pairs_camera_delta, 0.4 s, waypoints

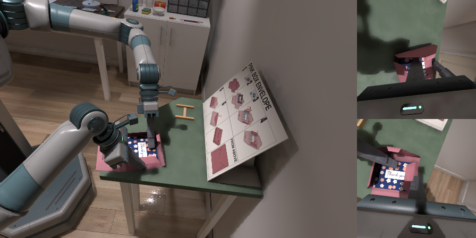R -129 156 659, 34 60 72, 21 70 -68, 0. L -103 96 733, 1 97 23, 23 22 -95, 0. Base. Camera 611, 12 -71 -70

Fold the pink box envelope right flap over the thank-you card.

R: position x=-30 y=-13 z=-31 rotation rx=+5.1 ry=-5.5 rz=+4.6 | L: position x=-2 y=+5 z=+6 rotation rx=+0.8 ry=-0.1 rz=+0.2 grip=+1 | base forward=+0 left=+0 turn_left=+0.0
